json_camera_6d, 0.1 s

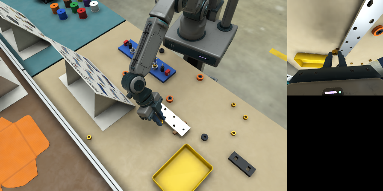R 72 105 891, 48 67 56, 49 -74 47, 19. Base. Camera 883, -4 -55 -83
{"arm": {"position": [0.072, 0.105, 0.891], "rotation": [-0.727, -0.046, 0.685, 0.486, -0.739, 0.466], "gripper": 0.019}, "base": [0.000, 0.000, 0.000]}

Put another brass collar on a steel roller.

{"arm": {"position": [0.057, 0.046, 0.917], "rotation": [-0.734, -0.041, 0.678, 0.471, -0.750, 0.464], "gripper": 0.000}, "base": [0.000, 0.000, 0.000]}
